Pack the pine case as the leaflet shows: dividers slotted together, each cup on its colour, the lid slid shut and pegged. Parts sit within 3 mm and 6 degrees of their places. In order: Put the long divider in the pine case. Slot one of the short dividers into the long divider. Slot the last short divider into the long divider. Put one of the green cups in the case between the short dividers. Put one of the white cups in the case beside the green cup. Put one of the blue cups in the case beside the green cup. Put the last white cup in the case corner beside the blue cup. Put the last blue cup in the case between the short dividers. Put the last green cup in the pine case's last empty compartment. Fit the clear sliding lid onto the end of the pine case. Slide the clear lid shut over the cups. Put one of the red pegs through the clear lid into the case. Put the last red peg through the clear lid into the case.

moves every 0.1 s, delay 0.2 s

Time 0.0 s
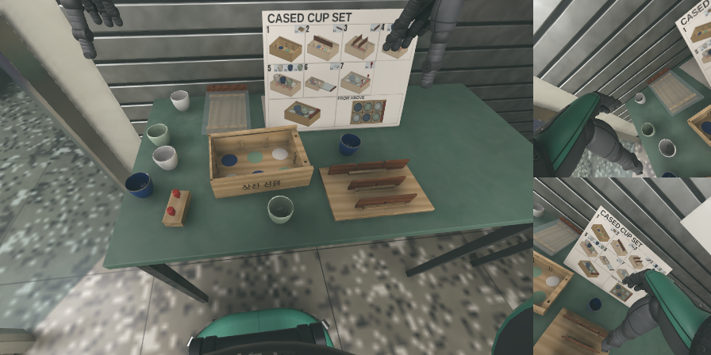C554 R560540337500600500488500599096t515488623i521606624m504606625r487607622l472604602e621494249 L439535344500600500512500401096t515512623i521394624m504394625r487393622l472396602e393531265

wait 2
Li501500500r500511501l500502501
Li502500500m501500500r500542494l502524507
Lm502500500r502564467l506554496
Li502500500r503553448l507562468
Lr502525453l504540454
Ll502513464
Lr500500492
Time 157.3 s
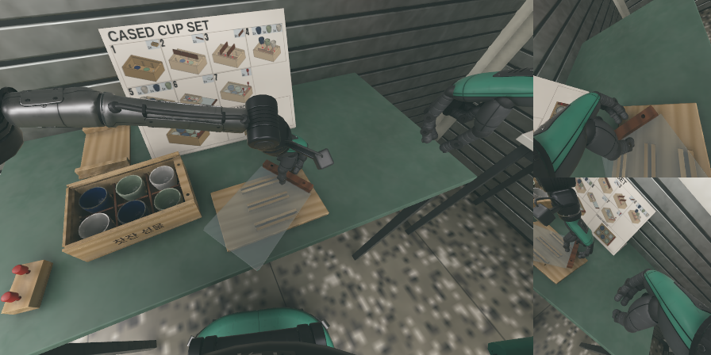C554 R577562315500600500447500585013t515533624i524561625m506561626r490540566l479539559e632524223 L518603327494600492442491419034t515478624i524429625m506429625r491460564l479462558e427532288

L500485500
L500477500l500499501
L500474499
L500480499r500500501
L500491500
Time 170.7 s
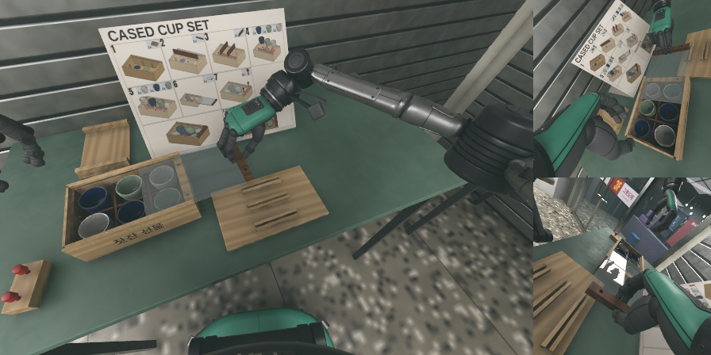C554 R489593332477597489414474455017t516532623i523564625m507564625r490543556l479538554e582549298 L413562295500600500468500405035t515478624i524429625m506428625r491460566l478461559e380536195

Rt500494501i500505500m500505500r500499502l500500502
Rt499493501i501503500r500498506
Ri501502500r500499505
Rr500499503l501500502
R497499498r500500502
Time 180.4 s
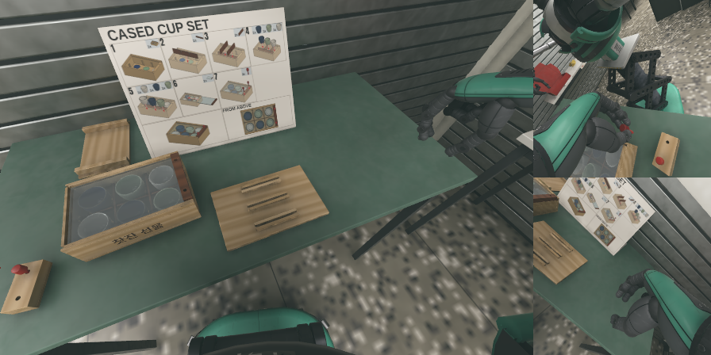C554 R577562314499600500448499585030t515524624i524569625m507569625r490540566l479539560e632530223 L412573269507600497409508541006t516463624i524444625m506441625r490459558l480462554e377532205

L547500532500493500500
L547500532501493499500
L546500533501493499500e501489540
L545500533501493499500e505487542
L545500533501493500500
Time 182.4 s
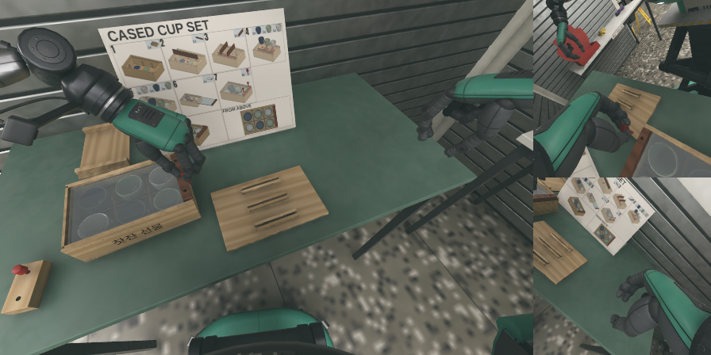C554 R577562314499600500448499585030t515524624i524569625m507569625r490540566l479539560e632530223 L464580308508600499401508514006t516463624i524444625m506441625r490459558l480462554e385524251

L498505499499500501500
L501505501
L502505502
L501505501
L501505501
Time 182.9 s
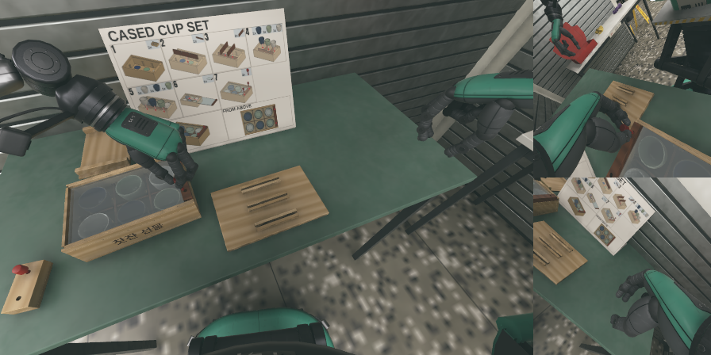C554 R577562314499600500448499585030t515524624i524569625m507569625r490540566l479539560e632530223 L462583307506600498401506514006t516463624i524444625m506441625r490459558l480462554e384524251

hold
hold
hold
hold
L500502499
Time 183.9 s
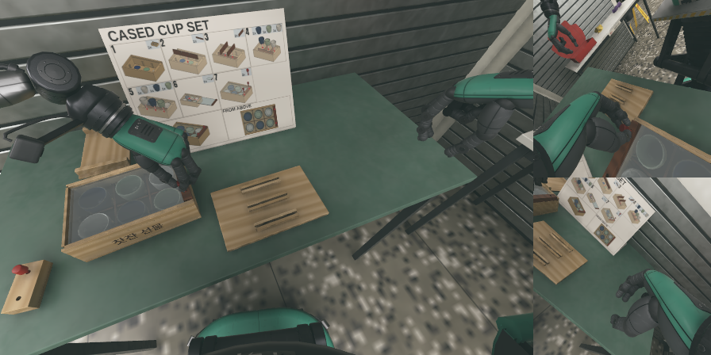C554 R577562314499600500448499585030t515524624i524569625m507569625r490540566l479539560e632530223 L462587308506600499401506514006t516463624i524444625m506440625r490459558l480462554e384526252

L500504500
L500501500
hold
hold
Lt500496499i500501500m500503499l500500501
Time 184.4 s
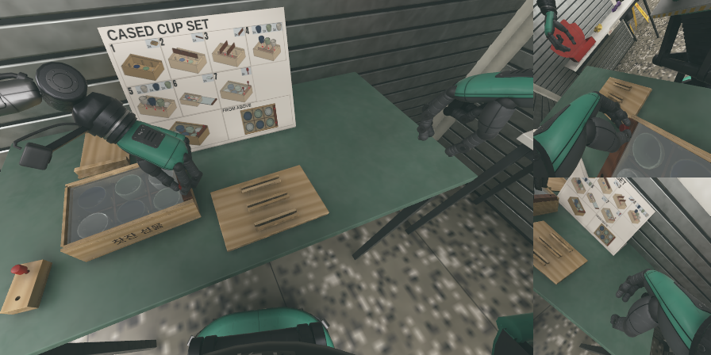C554 R577562314499600500448499585030t515524624i524569625m507569625r490540566l479539560e632530223 L462590308506600498401506514006t516463624i524444625m506440625r490459558l480462554e385525252

Lt500501500i500500501m500501500l500500501
Li500499500m500499500l501500500
Lt500502500i500498500m500498500l501500500
Li500497499m500497499
Lt500503500i500497500m500497500
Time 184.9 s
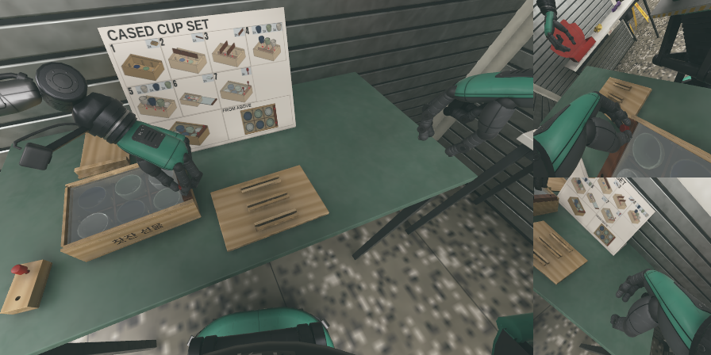C554 R577562314499600500448499585030t515524624i524569625m507569625r490540566l479539560e632530223 L462590308506600498401506514009t516465624i524443625m506439626r490459558l480462554e385525252

Lt500506500i500494500m500495500r500500502l500500501
Lt499506500m500498500l500500503
Li500495500r500499505
Lr500500504
L500498500l500499503
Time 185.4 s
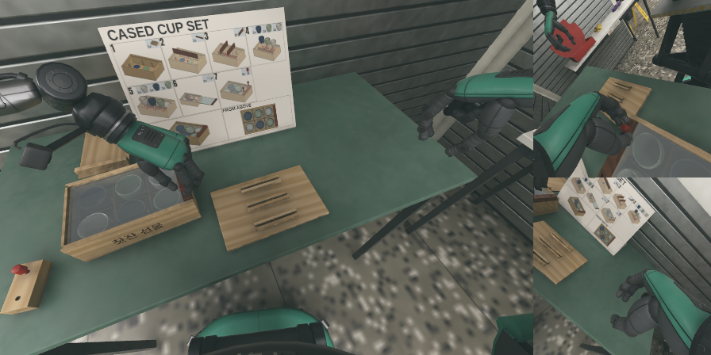C554 R577562314499600500448499585030t515524624i524569625m507569625r490540566l479539560e632530223 L462590308506600498401506514020t516471624i524437625m506434625r490459560l479462556e385525252

L501494499r499500502
L502487499r499500502
L501479500r500500502
L501480500r500500502
L500489500
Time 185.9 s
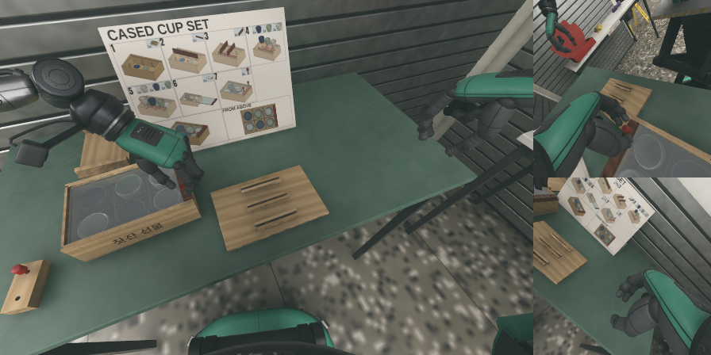C554 R577562314499600500448499585030t515524624i524569625m507569625r490540566l479539560e632530223 L462586307506600499401506514022t515472624i524435625m506435625r490459564l479461559e385524251

L500497500
Lr500501501
hold
L499499498500501500500t500504500i500497500m500497500
L490495494500502500500t500505500i500495500m500495500
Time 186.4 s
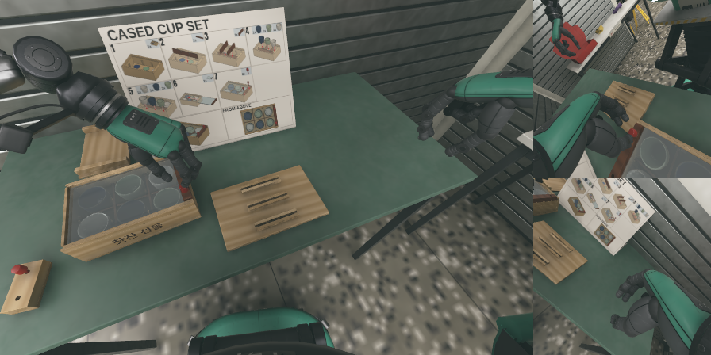C554 R577562314499600500448499585030t515524624i524569625m507569625r490540566l479539560e632530223 L462582308506600499401506514022t515472624i524435625m506435625r490460566l479461559e385524251

L479492488500503499500
L465493482500505499500
L456497477500506499500e486503464
L452500474500507500500
L452500474500508500500
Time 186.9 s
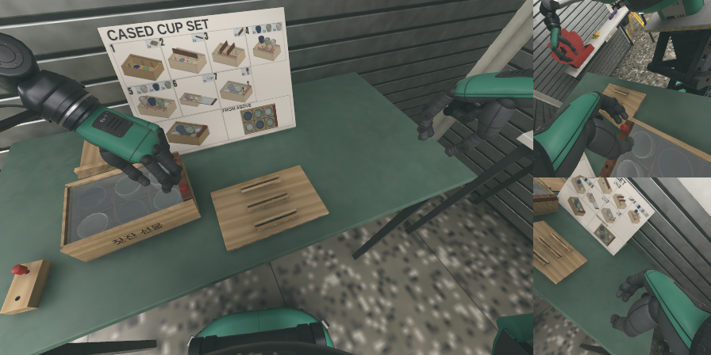C554 R577562314499600500448499585030t515524624i524569625m507569625r490540566l479539560e632530223 L450580301507600499402507520032t515476624i524430625m506430625r490460566l479461559e380525240

L452500474499508500500
L452500474499508499500
L451500474499507500500
L451500474499507500500
L451501474499508500500
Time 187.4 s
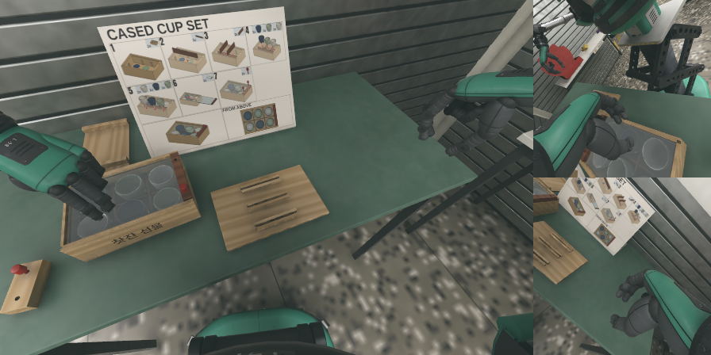C554 R577562314499600500448499585030t515524624i524569625m507569625r490540566l479539560e632530223 L426580287508600498406508532032t515476624i524430625m506430625r490460566l479461559e376529221

L451501474500508500500
L451502474500508500500
L453506475499507500500
L462519480499506500500
L473531486499504500500
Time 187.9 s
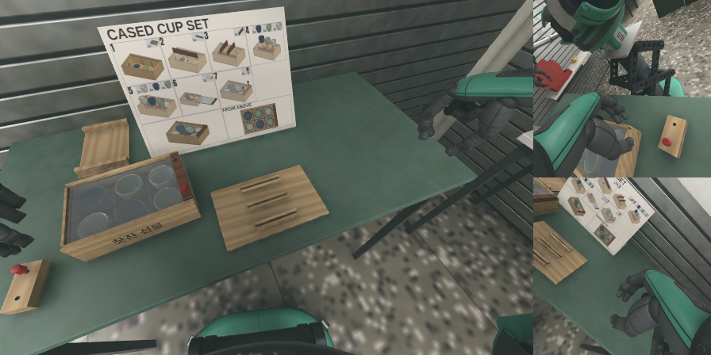C554 R577562314499600500448499585030t515524624i524569625m507569625r490540566l479539560e632530223 L402581274508600497411509544032t515476624i524430625m506430625r490460566l479461559e377531208

L485534492
L494528497500501501500
L499516500
hold
hold
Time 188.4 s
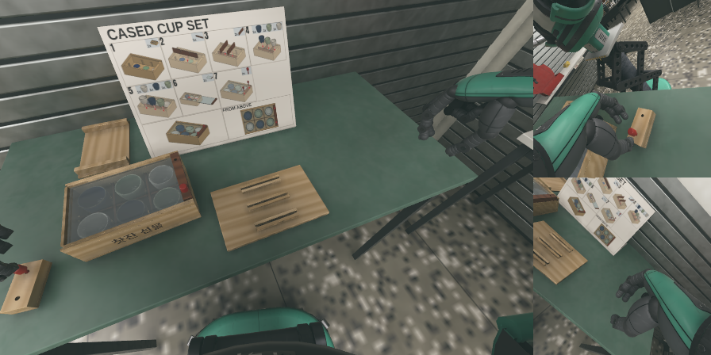C554 R577562314499600500448499585030t515524624i524569625m507569625r490540566l479539560e633530223 L395594270508600496412509547032t515476624i524430625m506430625r490460566l479461559e377532207

hold
L500505500t500494500i500504500m500505500
L501511499t500489500i500510500m500511500
L501515499t500488500i500510500m500512500
L501514499499500501500t500498500i500503501m500501500
L500509500t501491497i499504499m500504498r500499498
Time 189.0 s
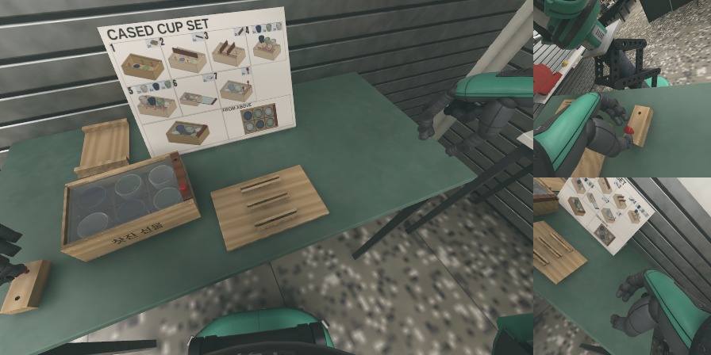C554 R577562314499600500448499585030t515524624i524569625m507569625r490540566l479539560e632530223 L395598270508600496412509547015t515468624i524438625m506439625r490460566l479461559e377532208

L500503500500500500500t502479492i498510497m499510495r500500497l500499498
L500500500t504468485i497516493m499517492r500500497l501500497
Lt504469484i497516493m499516492r500500497l501500497
Lt503471485r500500497l501499498
Lt503473487i498515494r500500497l500500498
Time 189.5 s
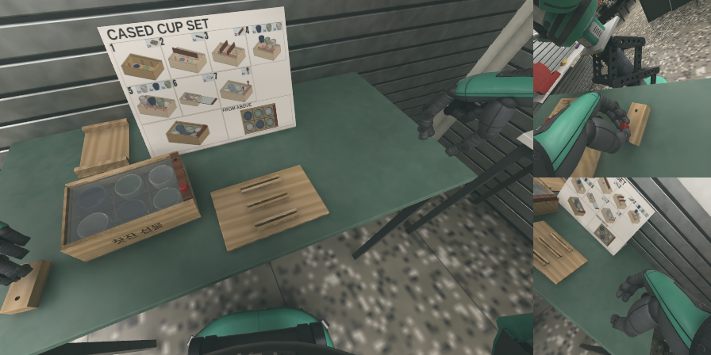C554 R577562314499600500448499585030t515524624i524569625m507569625r490540566l479539560e632530223 L395600270508600496412509547005t516461622i523441624m506441624r490460563l479461557e377532209

Lt502474487m500515493r500500497l500500498
Lt502476489i499514495m500514494r500500497l500500498
Lt501478490i498512495m500513494l500499498
Lt500480491i498511496m499512494r500499497l500499498
Lt500482493i498509497m500511495l500499498
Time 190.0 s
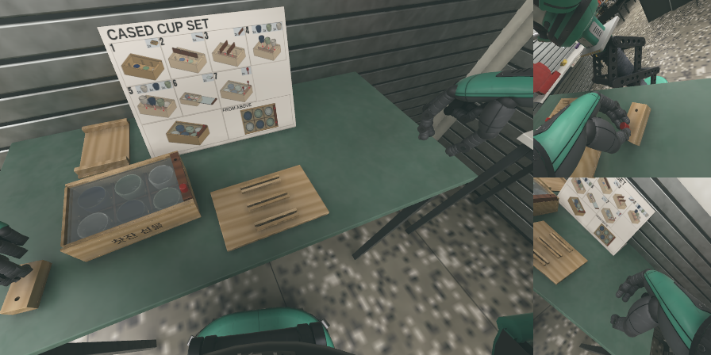C554 R577562314499600500448499585030t515524624i524569625m507569625r490540566l479539560e632530223 L395600270508600496412509547004t517461623i524441625m506441625r490460559l479460553e377532209

Lt500484494m500510496
Lt500485494i498508497m500509496r500499499l500499499
Ll502502502
hold
hold
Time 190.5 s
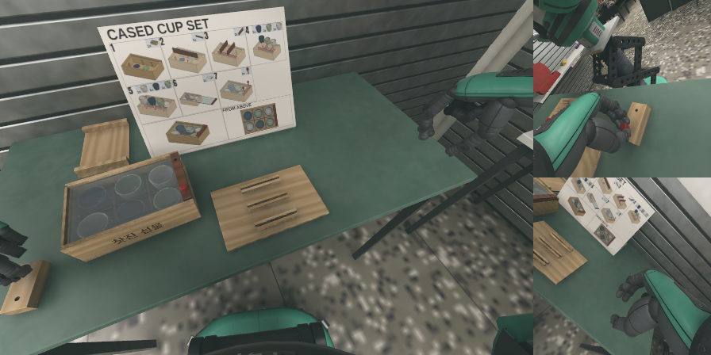C554 R577562314499600500448499585030t515524624i524569625m507569625r490540566l479539560e632530223 L395600270508600496412509547005t516461623i523441625m506441625r490459557l479459552e377532209

Ll501501502
hold
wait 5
L500485500
L500469500
Re501500500 L500454500e501502491
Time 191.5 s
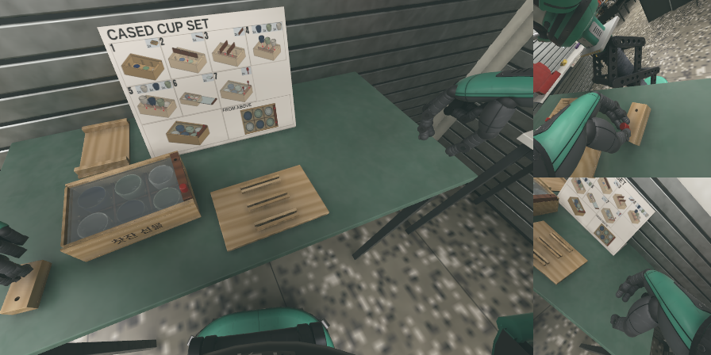C554 R577562314499600500448500585030t515524624i524569625m507569625r490540566l479539560e633530223 L395599270508600496412509547005t516461623i523441625m505441625r491458557l480462554e377532208

L502448502
L509449509500498500500
L518458518499497500500
L529474530499495500500
L536489537499494500500
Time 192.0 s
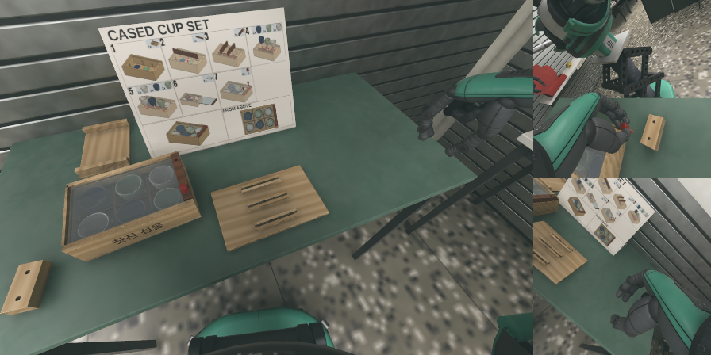C554 R577562314499600500448499585030t515524624i524569625m507569625r490540566l479539560e632530223 L399576273507600496411508545005t516461623i523441625m505441625r491458557l480462554e377531208

L539498540500494500500
L539501541500494500500
L540501541501493500500e503490539
L540501541501493499500e506489540
L540500541501493499500e508488538
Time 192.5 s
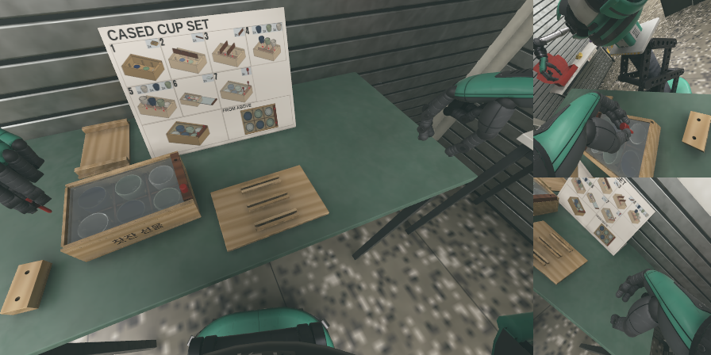C554 R577562314499600500448499585030t515524624i524569625m507569625r490540566l479539560e632530223 L417573293507600496407508536005t516461623i523441625m505441625r491458557l480462554e377527227

L540501541501493500500e511492540
L540501541501493500500e513494539
L539501541501493500500e516493539
L539501541501493500500
L540501541501493500500
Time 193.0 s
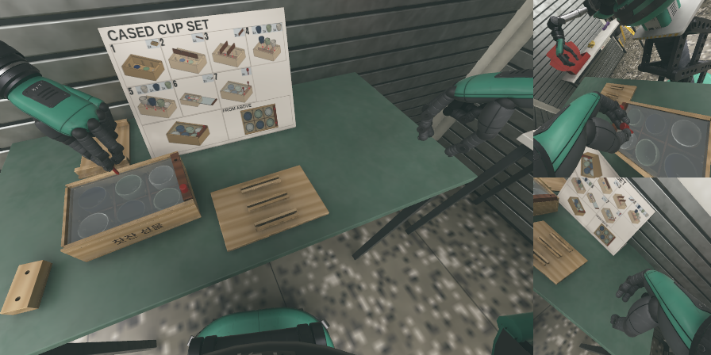C554 R577562314499600500448500585030t515524624i524569625m507569625r490540566l479539560e632530223 L437573313508600497404508525005t516461623i523441625m505441625r491458557l480462554e383523247

L539503540501493500500
L536506537501494500500
L525513526501496500500
L513519514e510504512
L503515505
